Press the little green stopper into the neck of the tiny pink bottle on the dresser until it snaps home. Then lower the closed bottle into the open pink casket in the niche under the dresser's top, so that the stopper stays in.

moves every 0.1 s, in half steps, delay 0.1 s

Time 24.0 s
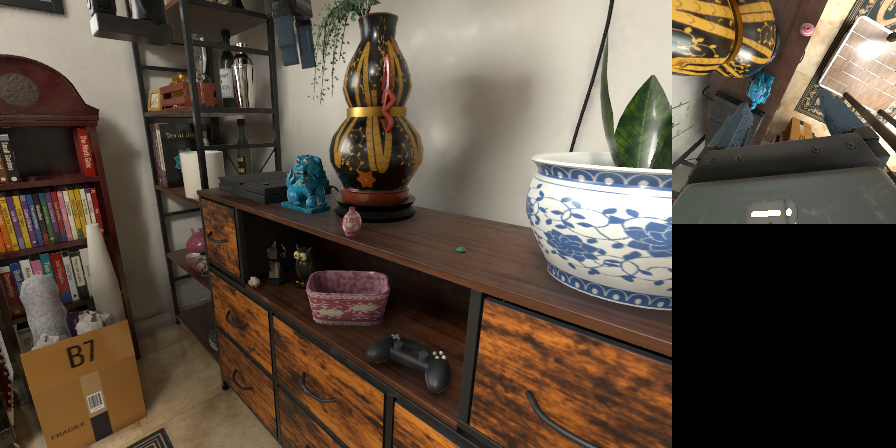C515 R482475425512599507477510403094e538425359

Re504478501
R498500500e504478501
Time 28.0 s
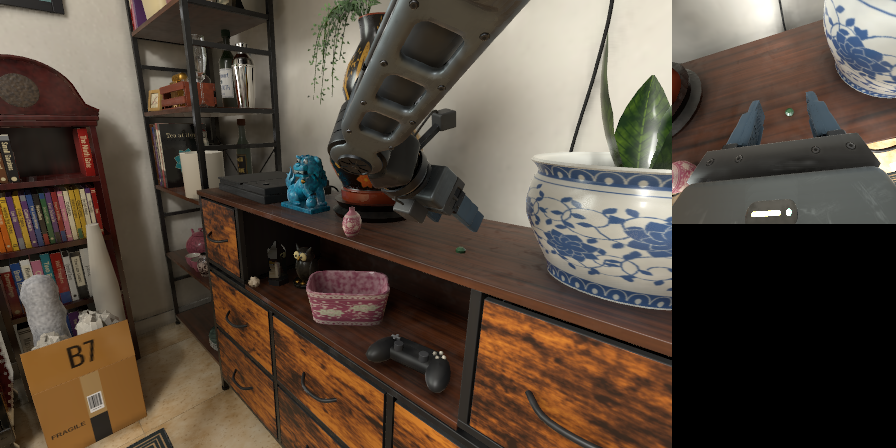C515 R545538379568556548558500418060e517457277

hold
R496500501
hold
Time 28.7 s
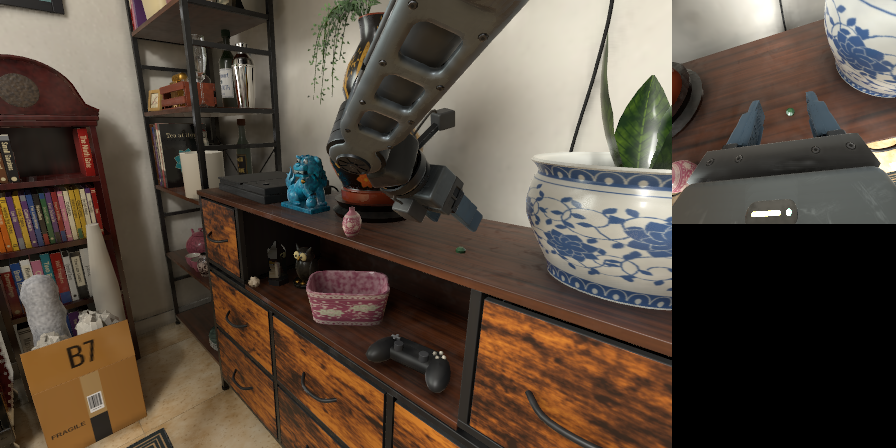C515 R545538379568556548558500418060e517457277

R514530508
R518538509
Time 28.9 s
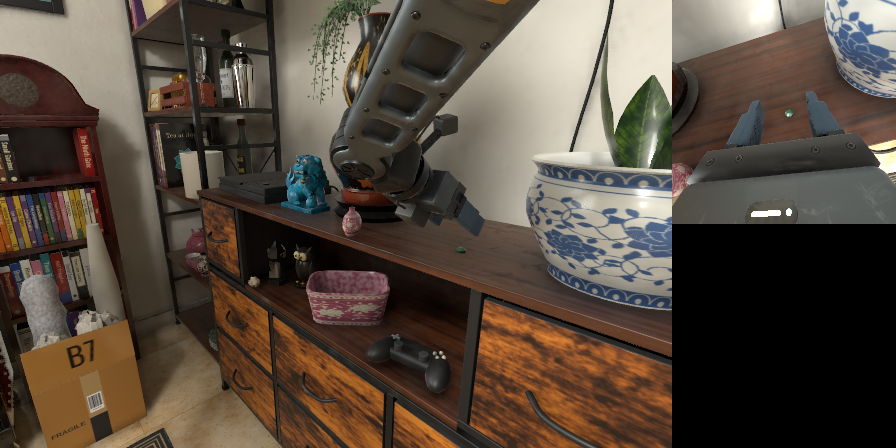C515 R546540380568556548558500418060e517458278

R515536506
R509530503
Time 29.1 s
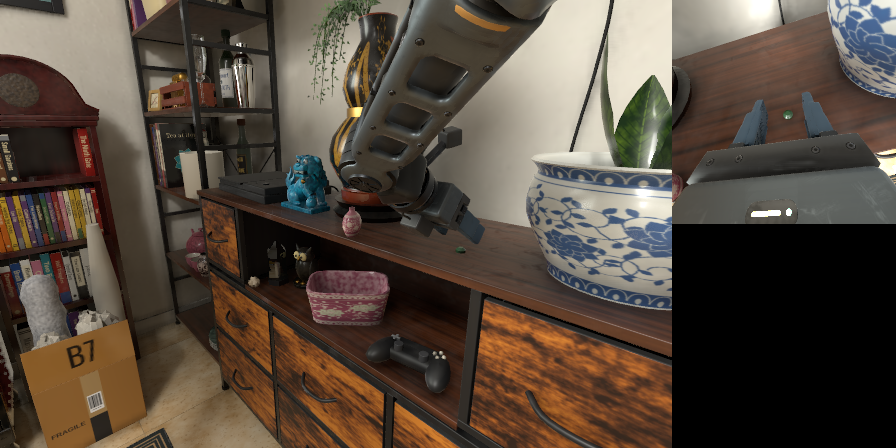C515 R548545381568556548558500418045e517461279

R504524501
R502518502
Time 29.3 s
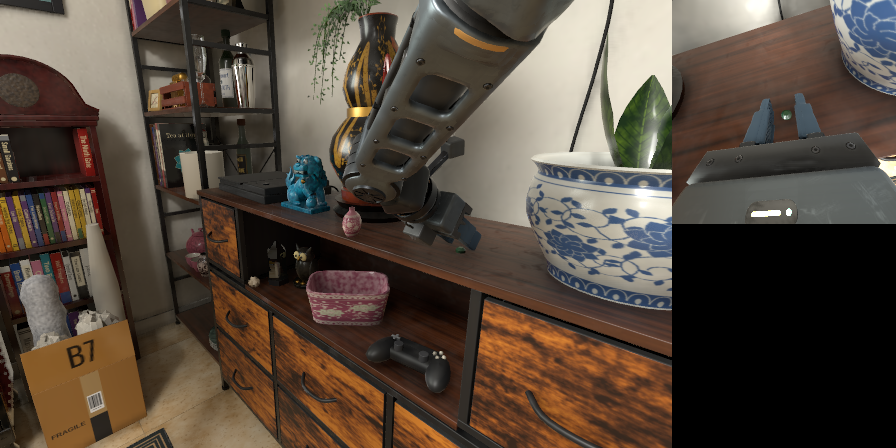C515 R549548381568556548558500418030e517463281

R500514500
R498510500
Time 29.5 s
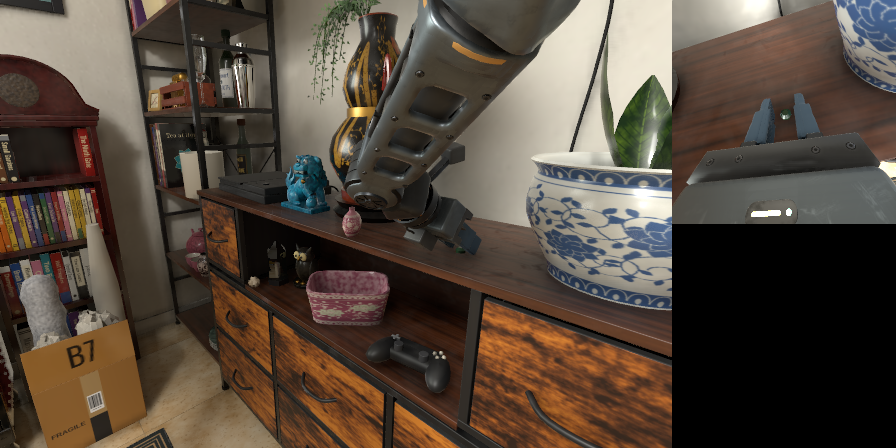C515 R550549382568556548558500418030e517464281

hold
hold
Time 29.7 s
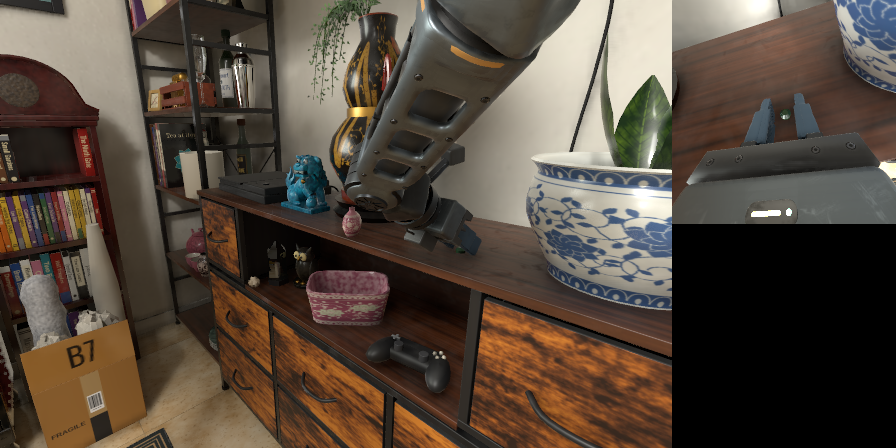C515 R549549381568556548558500418030e517464281

R496504501
R496502499498500502470
hold
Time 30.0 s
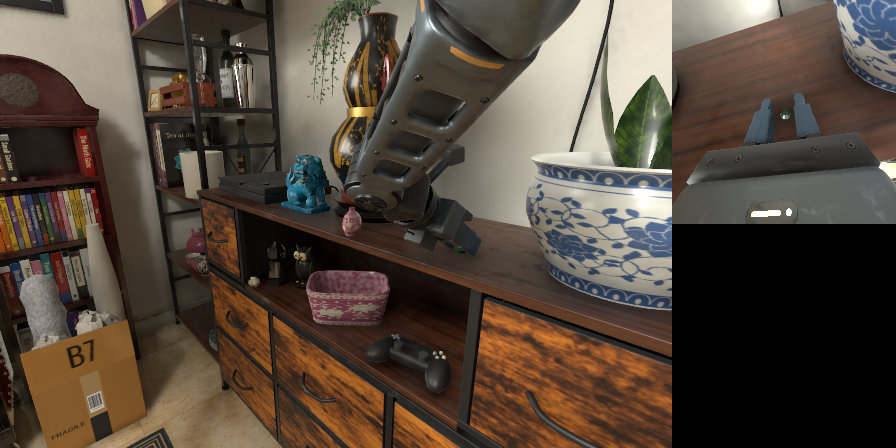C515 R549549382568556548558500418030e517465281

hold
hold
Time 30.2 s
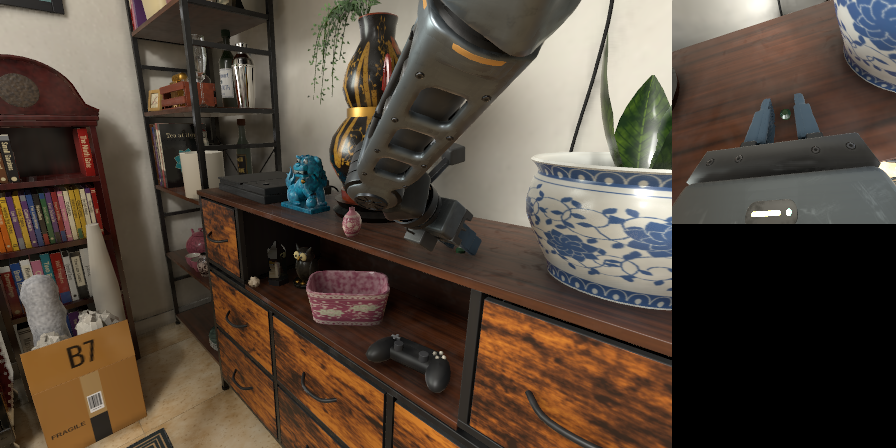C515 R549549381568556548558500418030e517464281

hold
hold
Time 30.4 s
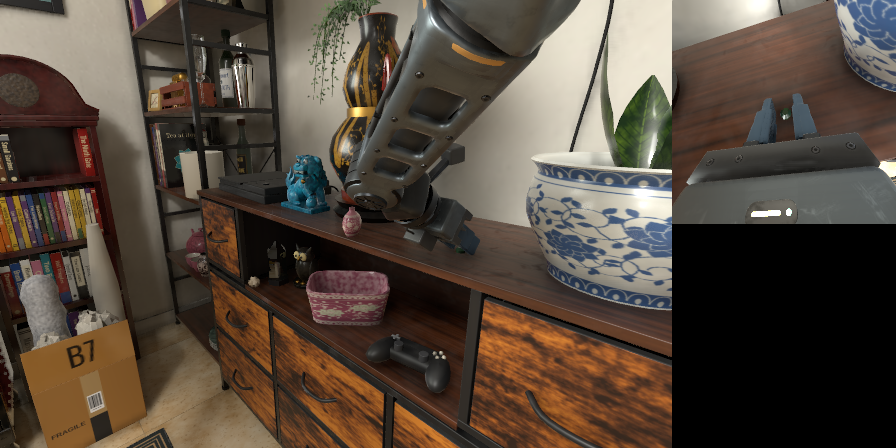C515 R549549382568556548558500418022e517464281

hold
hold
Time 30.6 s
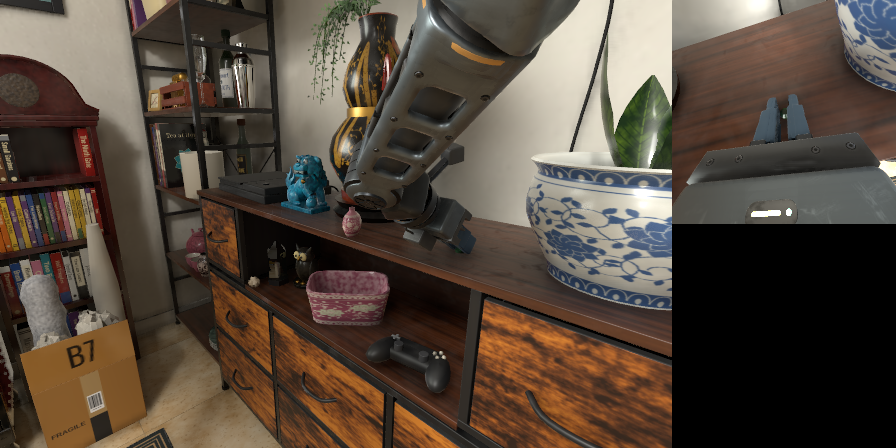C515 R549549382568556548558500418015e517464281

R494498503500502500500
R476482514497506505500
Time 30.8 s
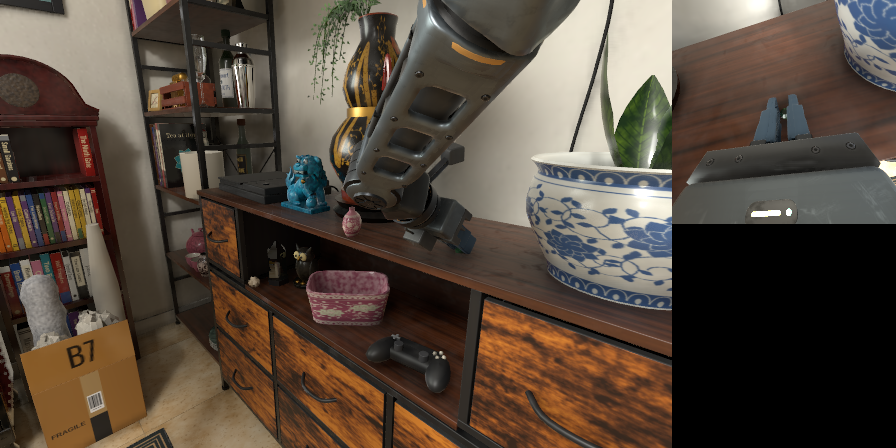C515 R549549381568556548557500418015e517464281

R454462528495512509500
R435452533493514509500e515504528
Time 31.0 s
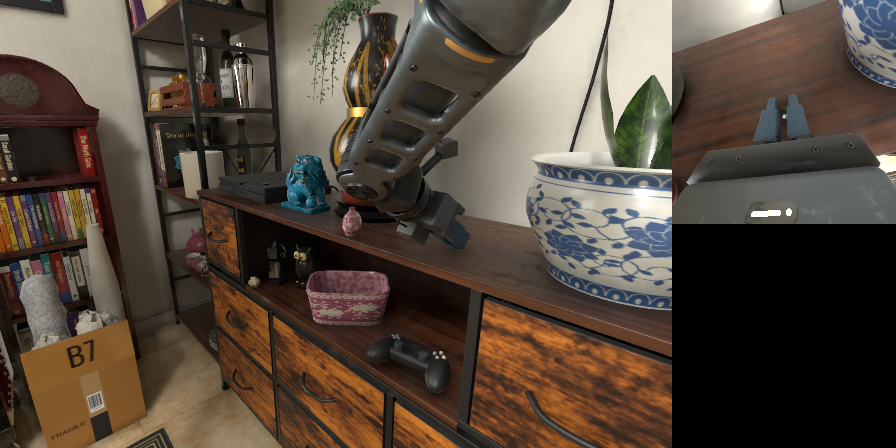C515 R546547384568559545555500417015e518464283

R423448535493514509500e508520533
R416450533495512507500
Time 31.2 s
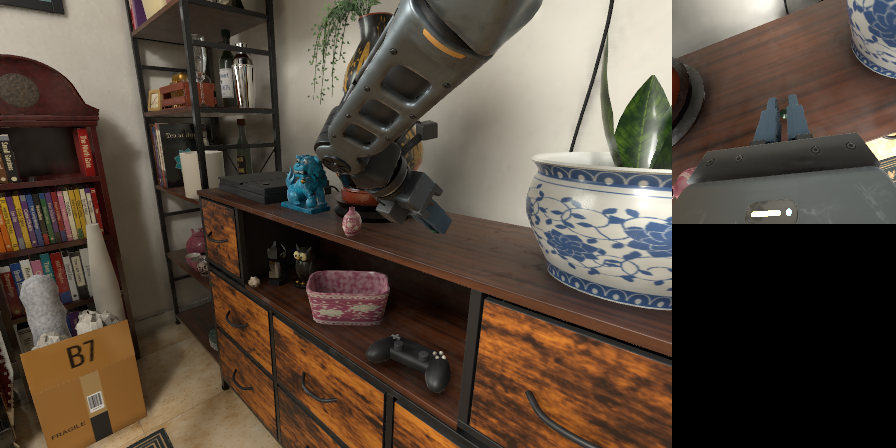C515 R538541387568562540551500414015e519465286

R412456531497508505500
R408462530498506500500
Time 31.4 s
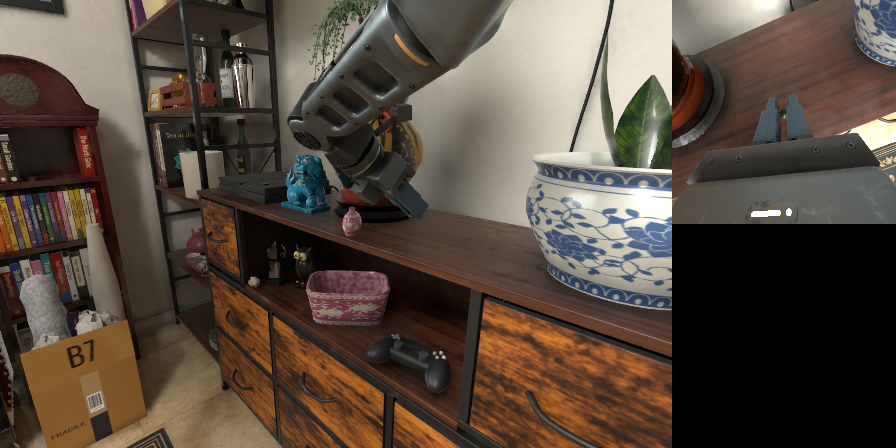C515 R529536391567564536547500412015e520468290

R405470528498506498500
R402484523501504496500e477568557
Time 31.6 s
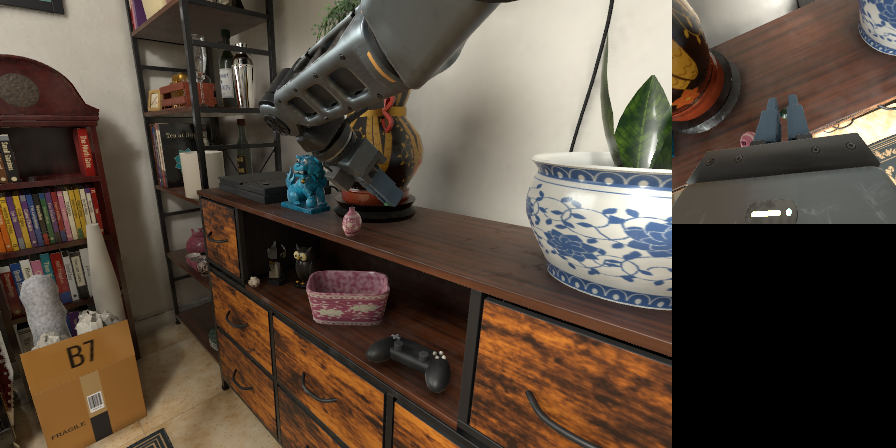C515 R519532394568565534545500411015e519473295

R401494517505502491500e470568552
R413502513506500489500e472558547
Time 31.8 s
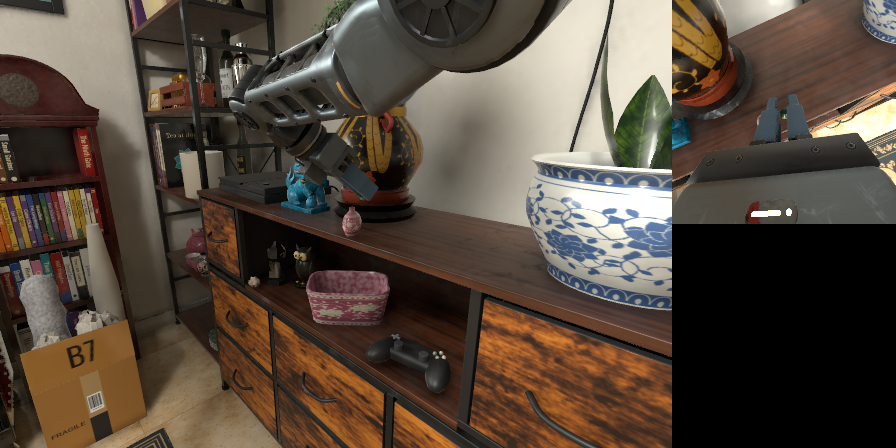C515 R509530396570563534544499410015e517480301

R428508508507498491500e486536547
R450512502e532492580
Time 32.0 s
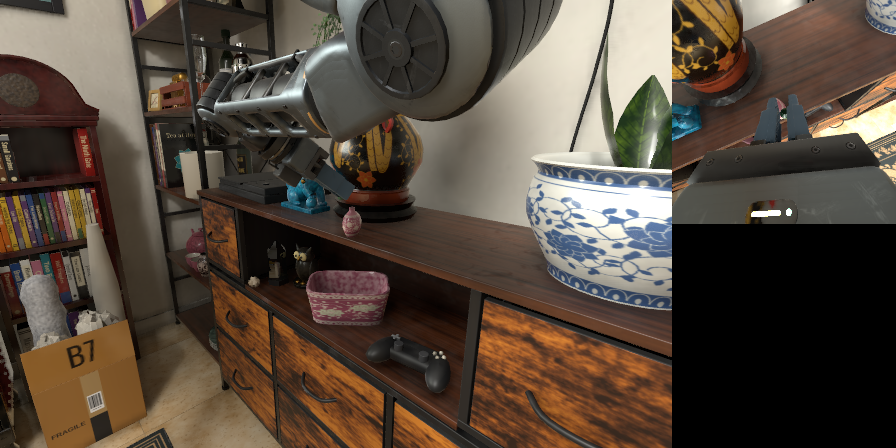C515 R502530397572560535544499410015e514487306

R470506503503498495500e571450622
R489500504501500496500e558452602
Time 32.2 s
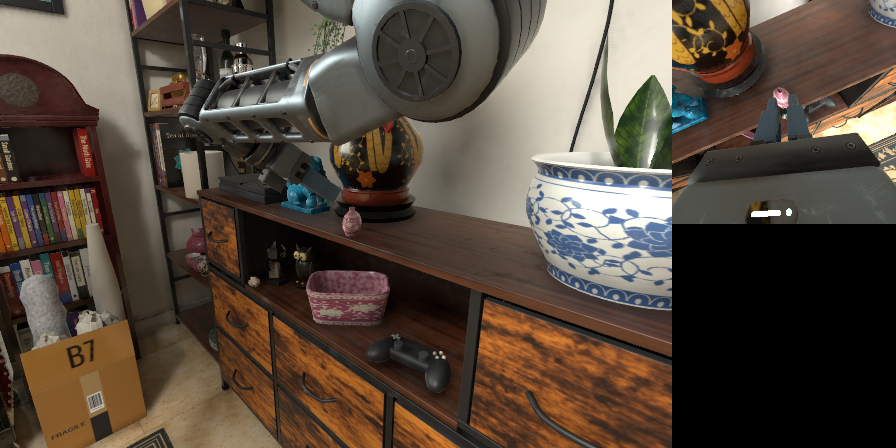C515 R495531398573558537545500411015e516487314

Re522480545
hold
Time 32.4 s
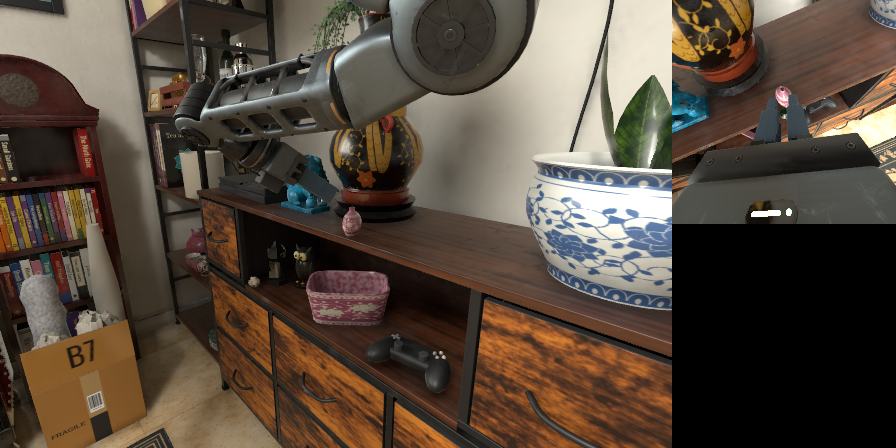C515 R494531398574557537545500411015e523481326

hold
R509502507e495502483
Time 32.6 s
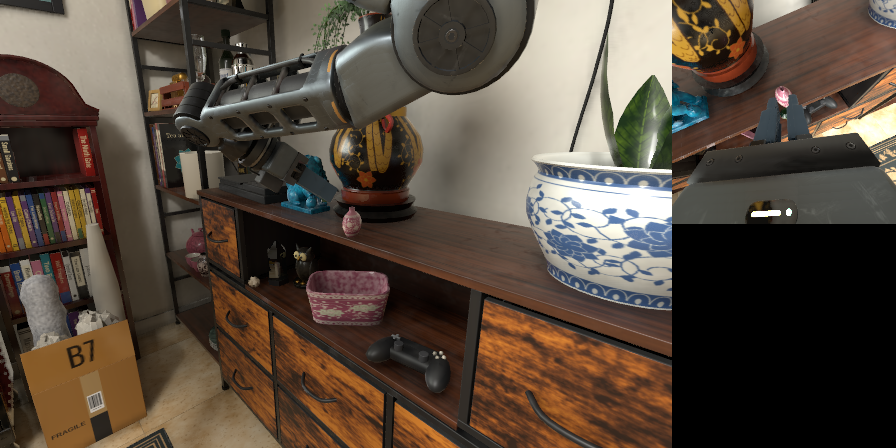C515 R494531398574557537545500411015e523481327

R523506514502500498500e491506471
R538508522e500496476
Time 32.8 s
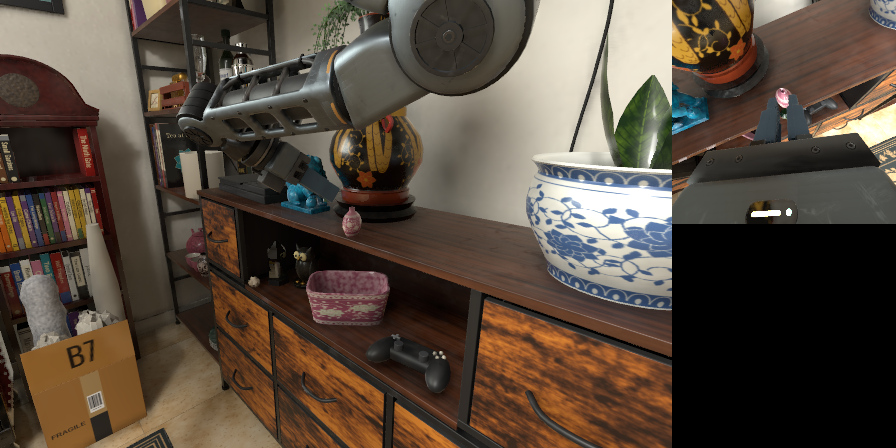C515 R495531399574557537545500411015e523481325

R547510526e510484488
R543512525500498500500e511482494
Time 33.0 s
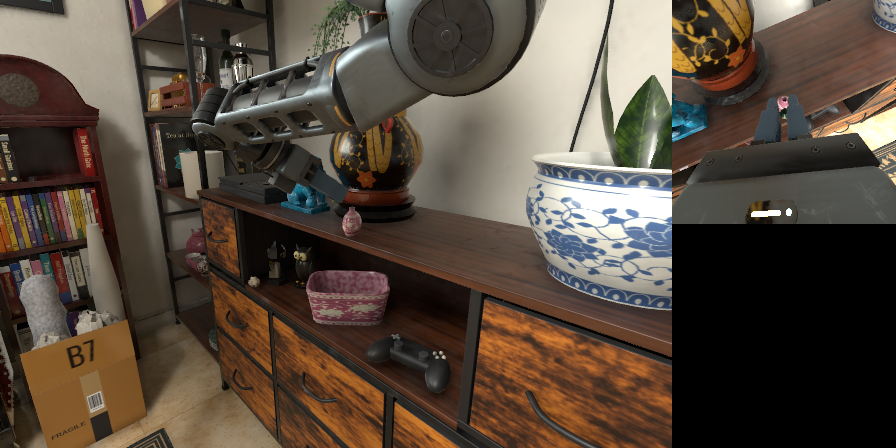C515 R501532402574556537545500410015e522482323

R532512519
R516512509
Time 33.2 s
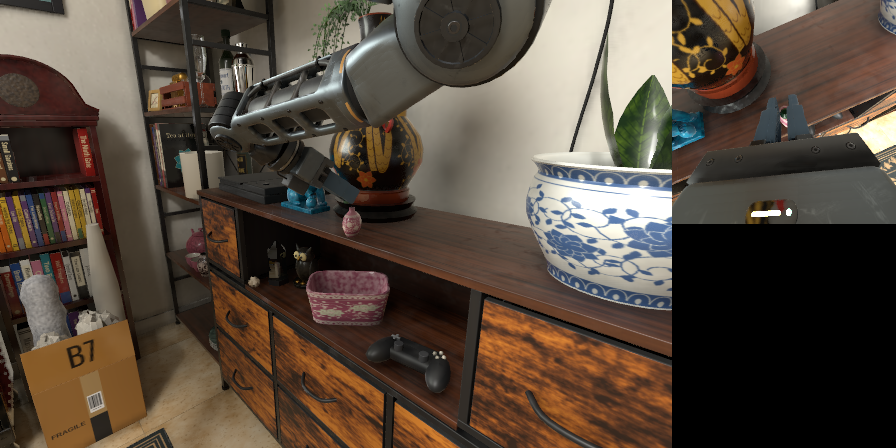C515 R505533405574556537545500411015e524480322

R505514503
R500512500
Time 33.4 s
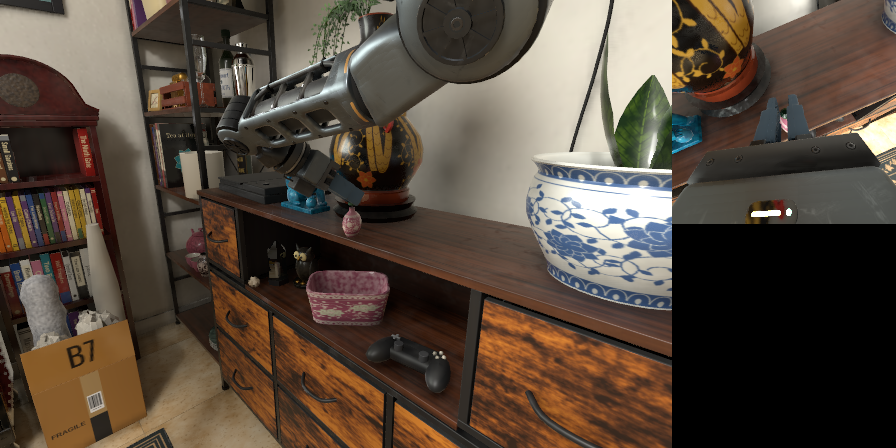C515 R507534406574556537545500411015e524479322

R498508498
R498506498
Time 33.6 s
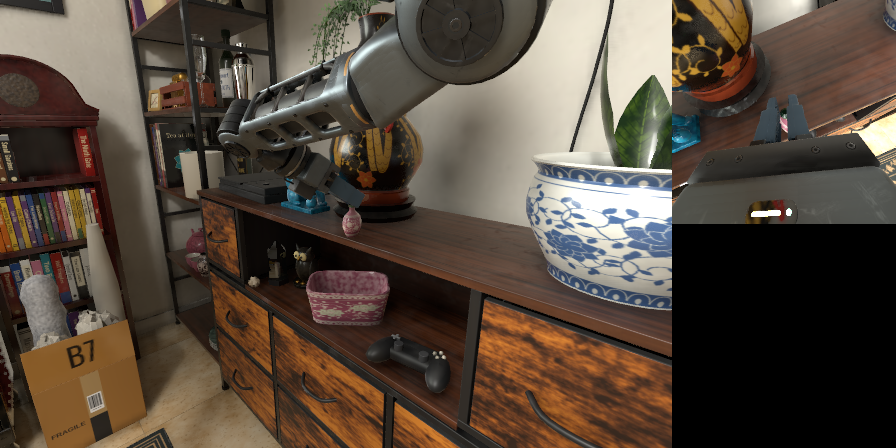C515 R507535406574556538545500411015e524479322

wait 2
R498510498
R498512498
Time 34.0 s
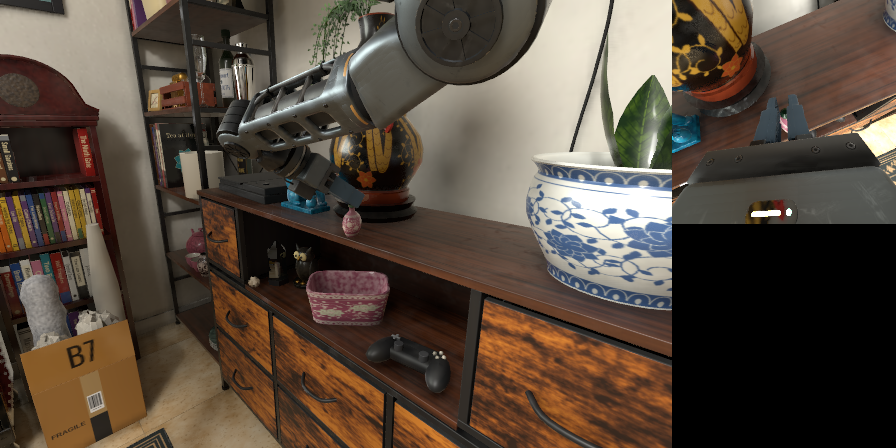C515 R507535406574555538545500411015e524480322

R498514498
hold
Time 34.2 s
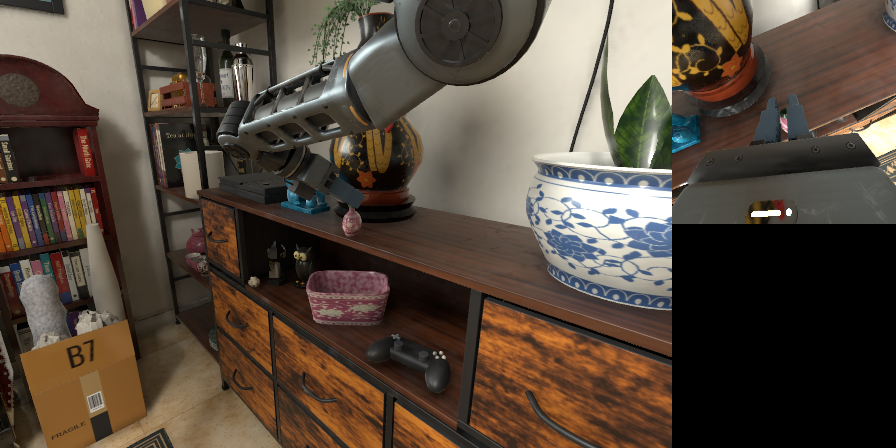C515 R507535406574555538545500411015e524480322

hold
R500502500
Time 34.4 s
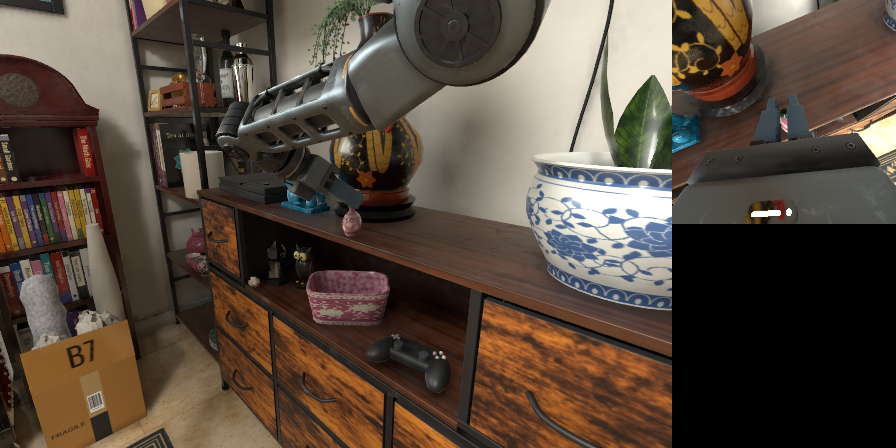C515 R507536406575555538545500411015e524480322

R500492498
R498480498
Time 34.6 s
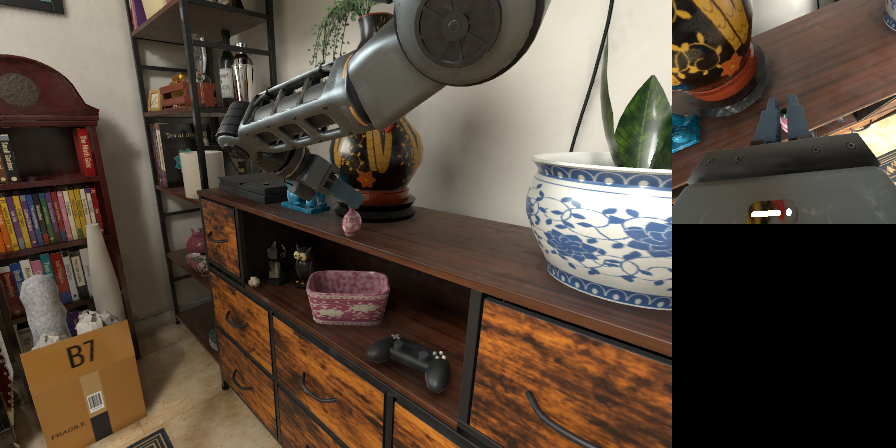C515 R507536406575555538545500411015e524480322

R498474498
R498478500
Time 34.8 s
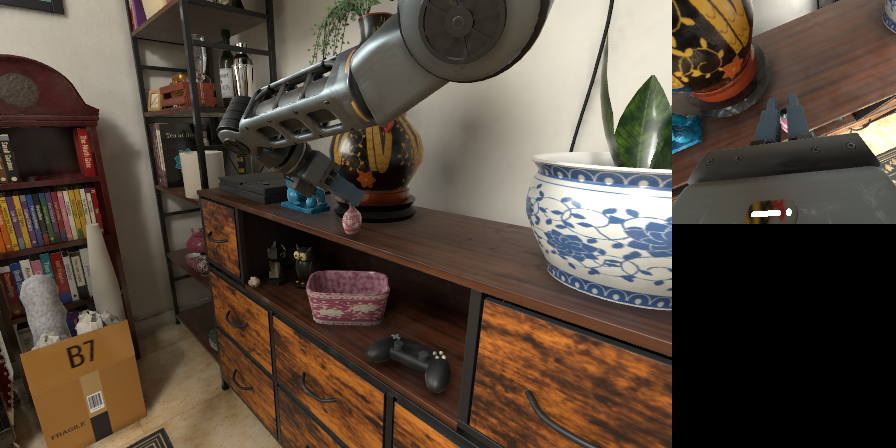C515 R507534406574556538545500411015e524479322

R498484498
hold
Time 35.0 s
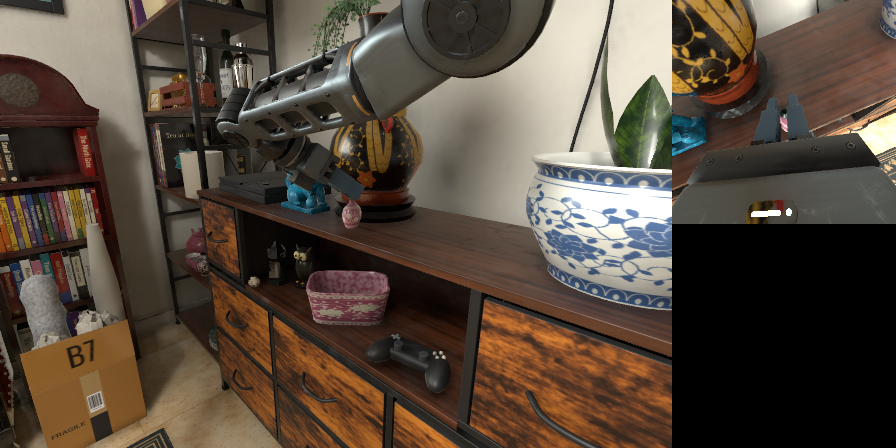C515 R507531406574556538545500411015e525478322

hold
hold
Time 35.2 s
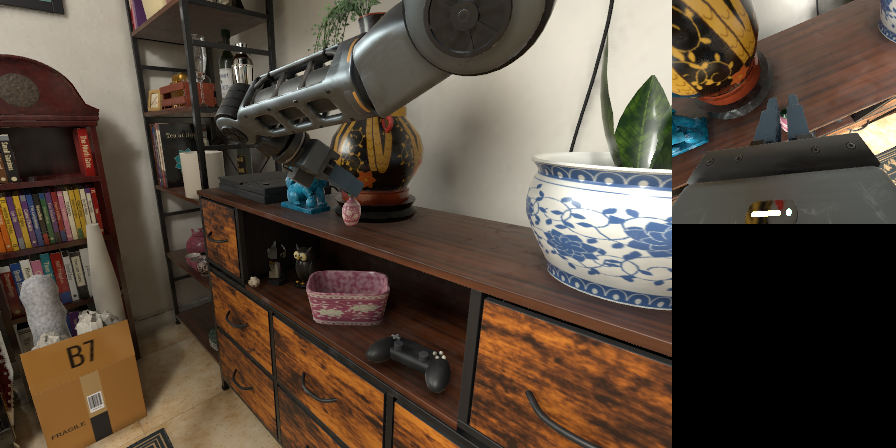C515 R506530406574556538545500411015e525478322

hold
hold
R500502498
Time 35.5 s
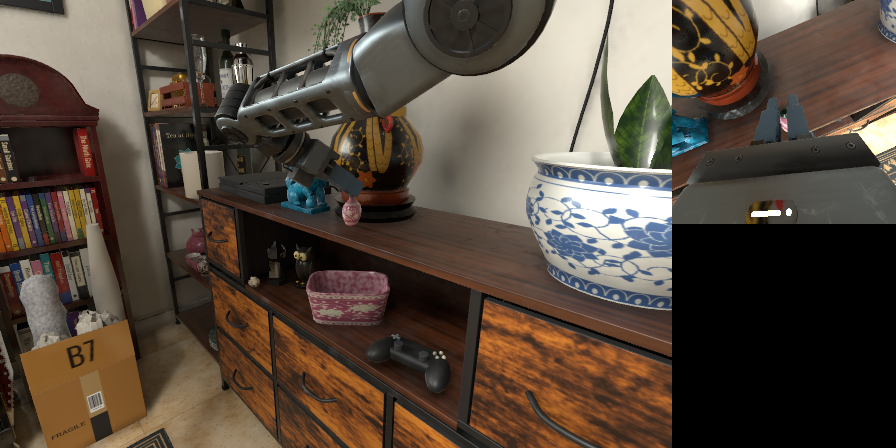C515 R507530406574556538545500411015e525478322

hold
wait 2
R465494498497498509500
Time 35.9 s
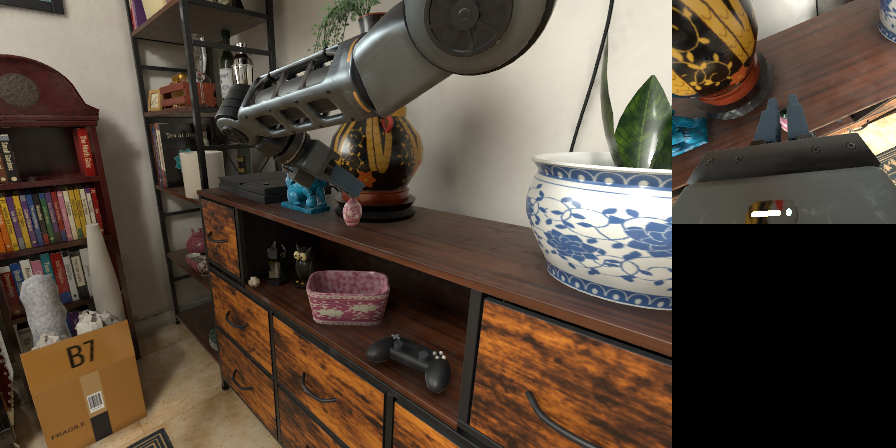C515 R507530406574556538545500411015e525478322

R431492500494496515500
R413508503491496520500
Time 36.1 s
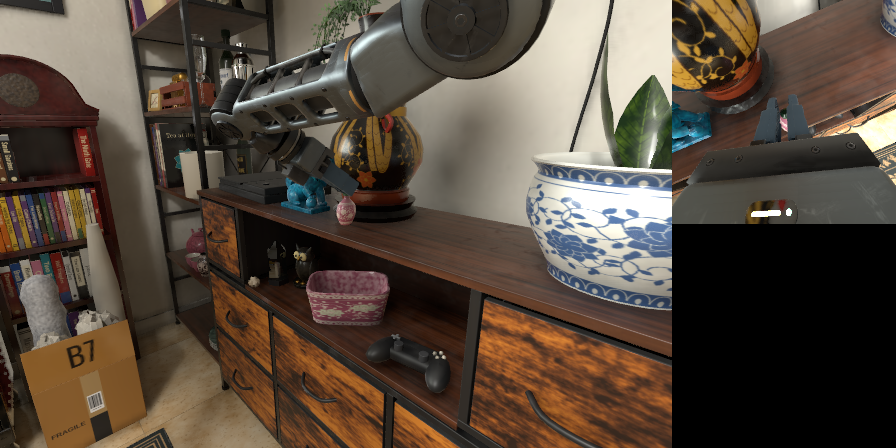C515 R502529405571559538546501411015e525478322

R412530507491496520500e464552526
R421552513494498515500e456558528
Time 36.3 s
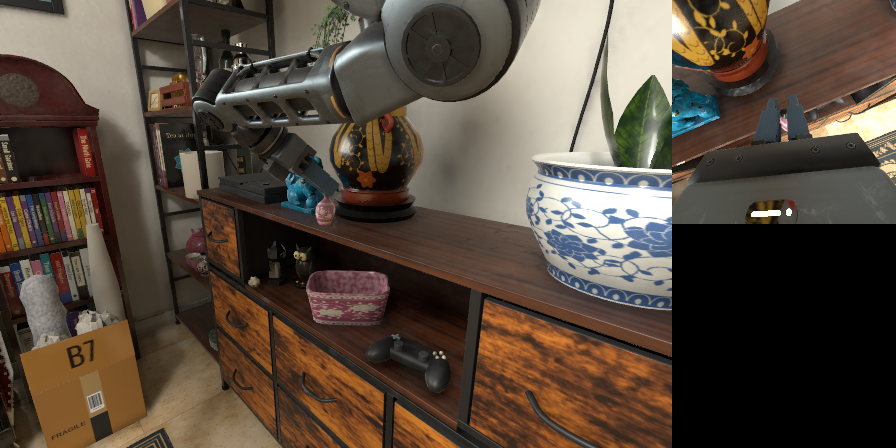C515 R492531406566566536547501412015e522482325

R434568519495502509500e451556535
R445578524498504500500e448554539
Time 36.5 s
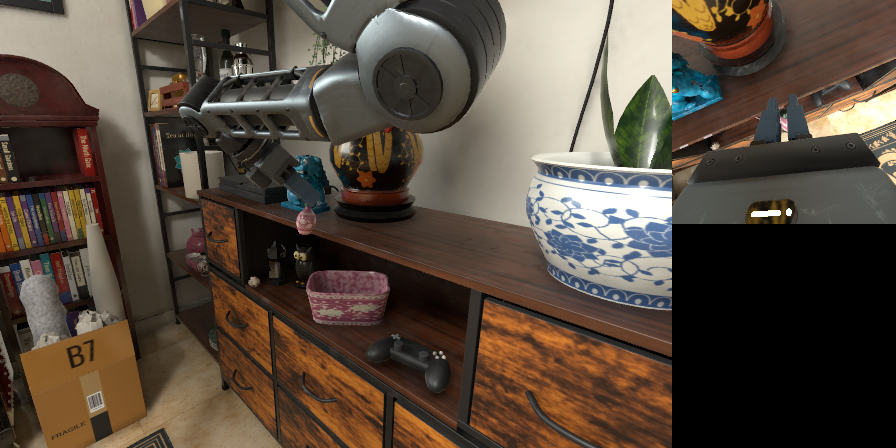C515 R486535407563569536548502412015e517489328

R454582526501506494500e444552540
R466582526504508487500e444548538
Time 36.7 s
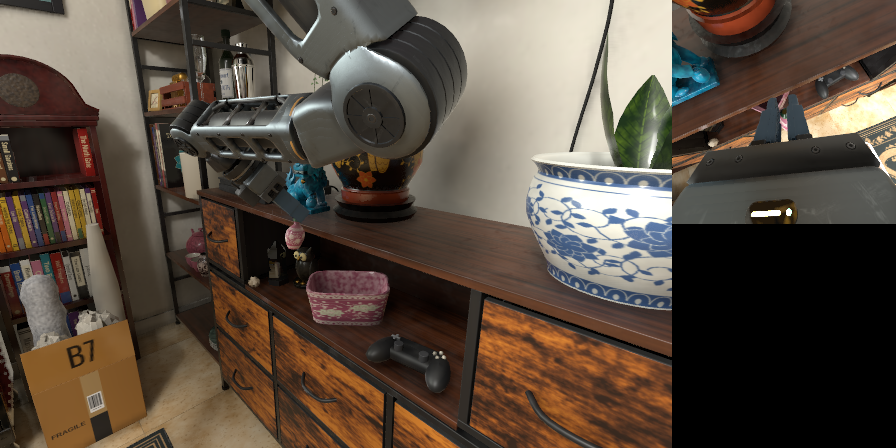C515 R480543410563570534546501411015e512495333

R478576526507508483500e446544538
R491566532510508478500e447538535
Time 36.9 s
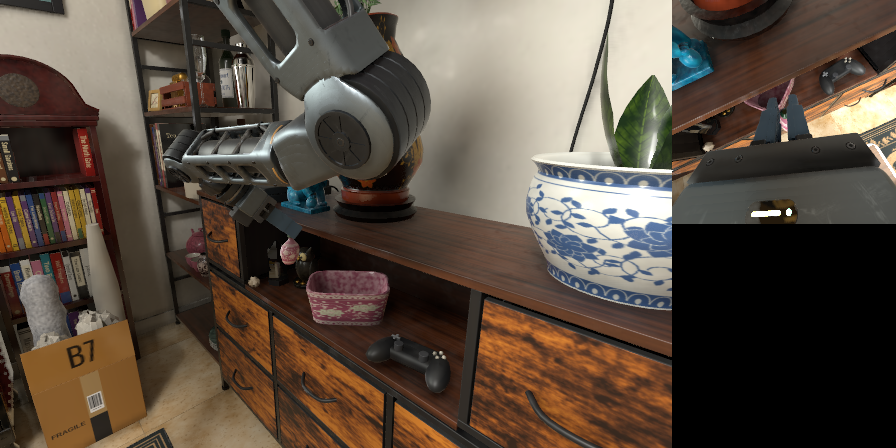C515 R476555414569565532543500410015e505500337

R504556536514508473500
R517546538514508473500
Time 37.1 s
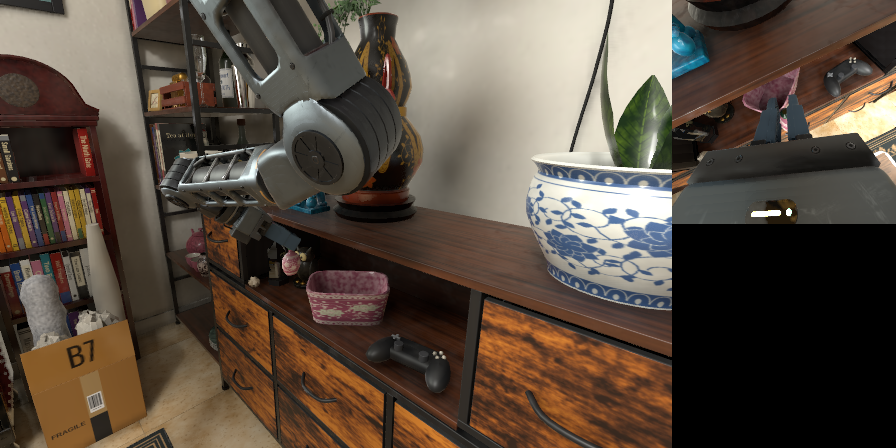C515 R476561418575557533540500408015e499505341

R524536536514508475500
R516520522509504484500
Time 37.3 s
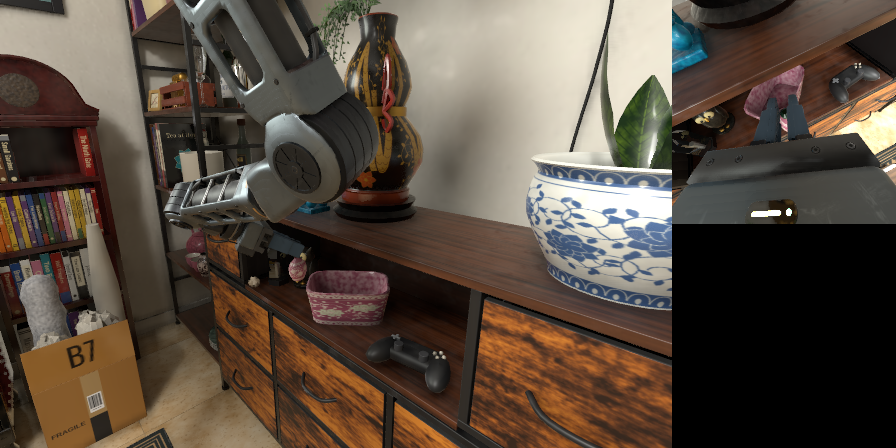C515 R478566422582547533537501407015e493508345

hold
R500500500500500500500
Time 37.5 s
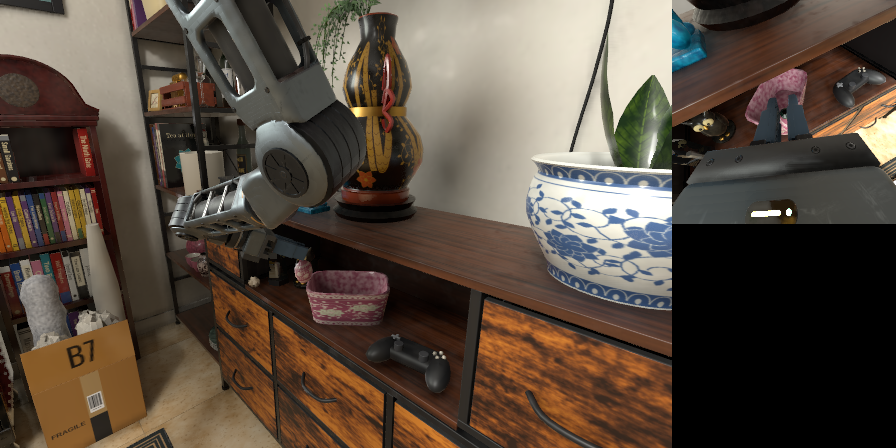C515 R479568424584542533536502407015e490510347

hold
hold
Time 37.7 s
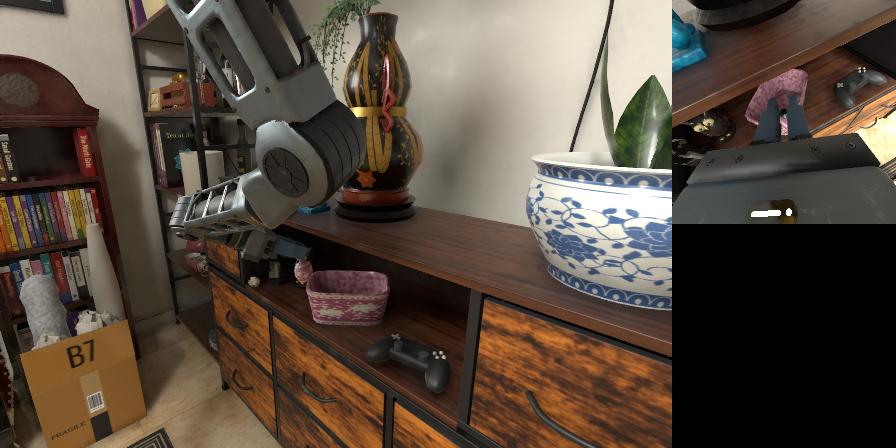C515 R479568424584543533536502407015e490509347

R519514519504506487500
R537528538508510476500
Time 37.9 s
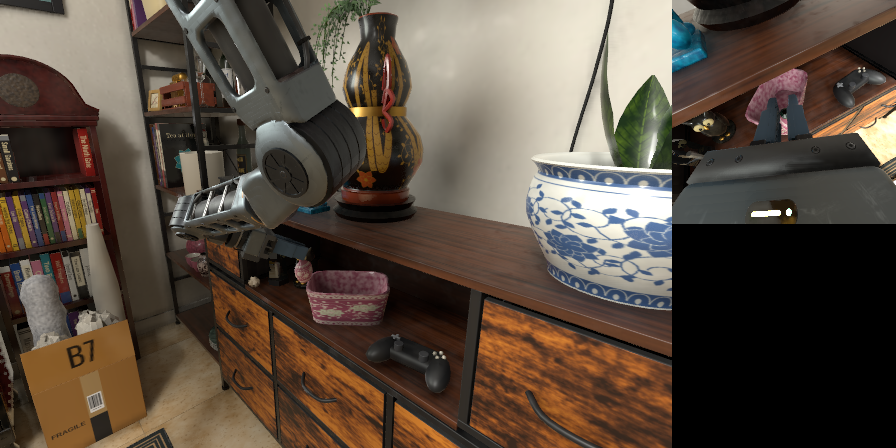C515 R480568424585542533535501406015e490510347

R537536540508510476500e436528517
R534536533506510479500e431528512
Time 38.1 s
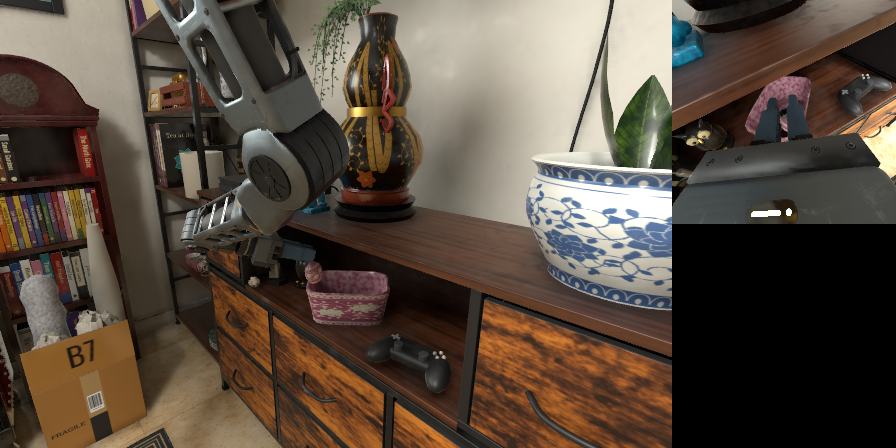C515 R483570428589534530532501405015e485511351

R533540527507510481500e441516532
R533542527507512483500e448506553
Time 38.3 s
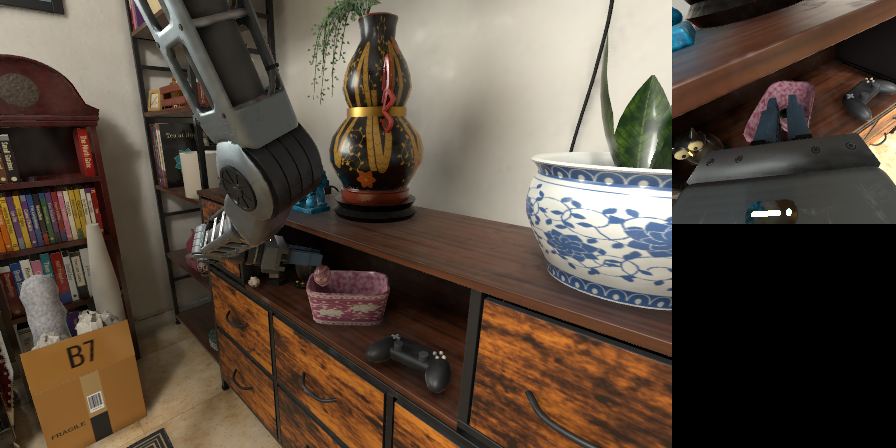C515 R488575432593524526527501404015e477515352

R528540522506512487500e451502555
R521538517505510493500e453500549
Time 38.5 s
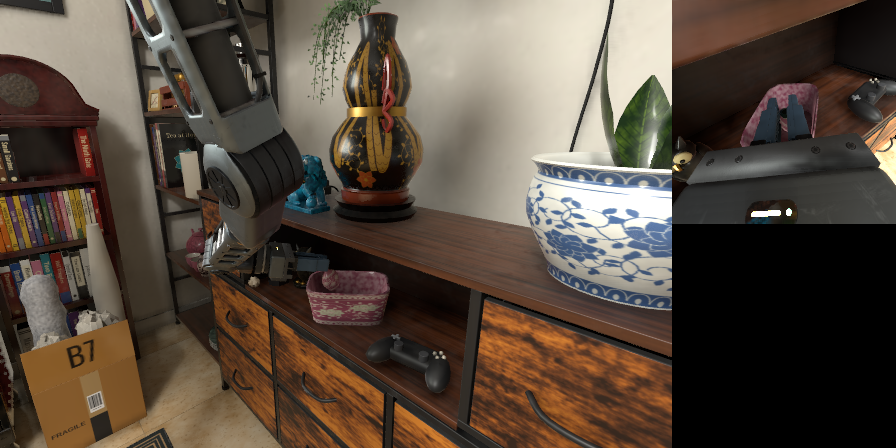C515 R492580435596518522523502403015e471515358

R523538516504512497500e458494554
R523546516501514508500e466488561
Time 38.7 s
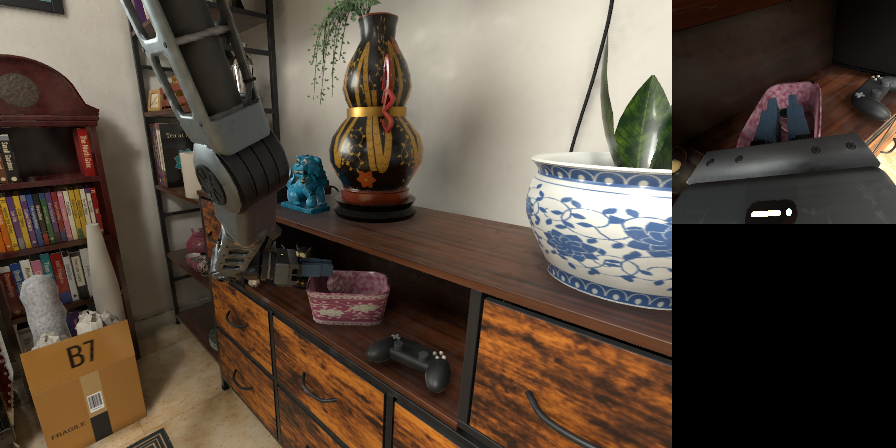C515 R495584437597515519519503402015e466515363

R519548517499514518500
R513538514497512521500
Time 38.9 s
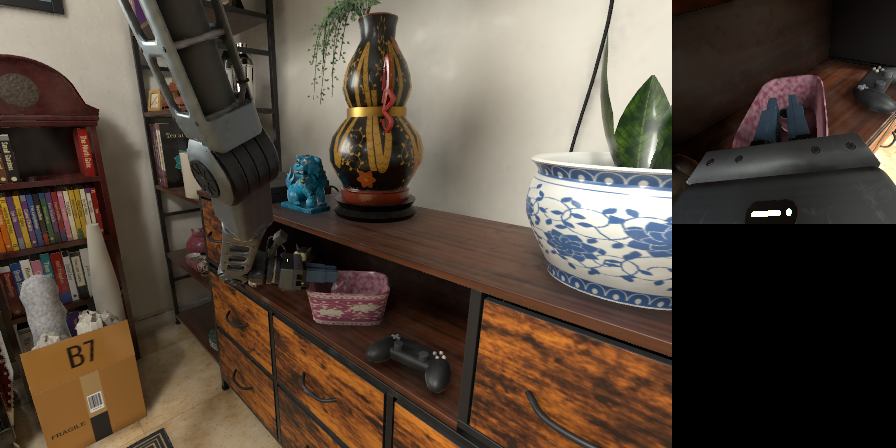C515 R497588439597518514513504401015e461514370

R508530509495510521500
R505520505495506519500
